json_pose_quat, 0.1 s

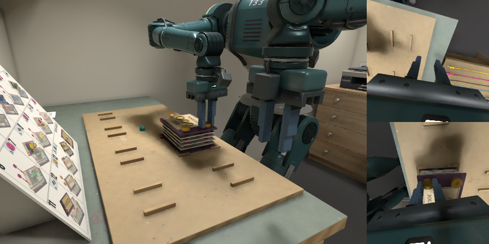R 336 135 888, 0 0 -100, 99 17 0, 23. L 366 400 942, 0 0 -100, 1 100 0, 34. Base. Camera 664 649 1097, -42 -85 -32, -90 45 -1
{"right": {"position": [0.336, 0.135, 0.888], "rotation": [0.002, 0.646, 0.763, -0.002], "gripper": 0.023}, "left": {"position": [0.366, 0.400, 0.942], "rotation": [0.000, 0.003, 1.000, -0.002], "gripper": 0.034}, "base": [0.000, 0.000, 0.000]}

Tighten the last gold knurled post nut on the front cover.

{"right": {"position": [0.336, 0.136, 0.888], "rotation": [0.005, 0.804, 0.595, -0.001], "gripper": 0.014}, "left": {"rotation": [0.000, 0.004, 1.000, -0.002]}}
